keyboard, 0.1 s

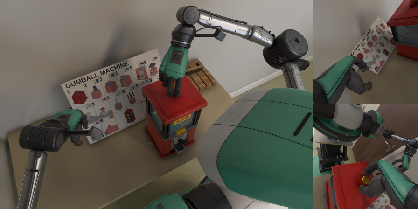R 68 569 448, -1 100 0, -32 -1 -95, 31, tips 15 24 124, 24 70 125, 6 70 125, -10 41 66, -21 39 59. L -225 610 300, -1 100 1, 8 1 -100, 39, tips 14 -20 124, 24 -74 126, 7 -74 126, -10 -40 66, -21 -39 59. Base. Camera 925, 1 83 56, 100 -1 0

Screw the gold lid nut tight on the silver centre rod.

R> d1 q2 x1 L> x1
